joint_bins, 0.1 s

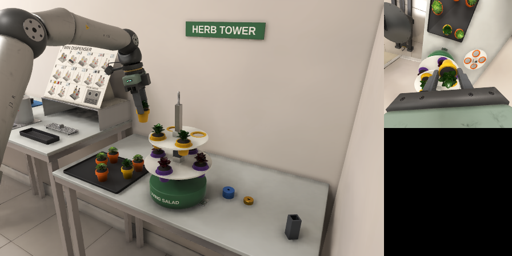R joints -29 36 -25 67 3 77 76, 642 110 292, 8 -19 -98, 93 37 0, 46. Torso joints 437. Base. Camera -58 -470 560, 82 45 -35, 49 -87 2

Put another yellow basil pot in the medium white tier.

138 133 127 117 131 133 125 95 128 128 128 128
